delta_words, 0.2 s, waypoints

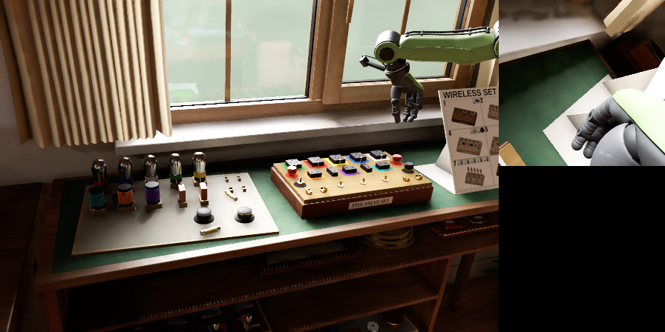R 458 383 1173, 3 98 -22, 84 9 54, 30, tips 15 25 124, 24 69 125, 6 69 126, -10 40 66. Base. Camera 569, 1 43 91, 100 -3 0

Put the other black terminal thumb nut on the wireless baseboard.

R left 1 down 1 near 1 tipaway 0t500500500i500499500m500500500r500500500 B549500500
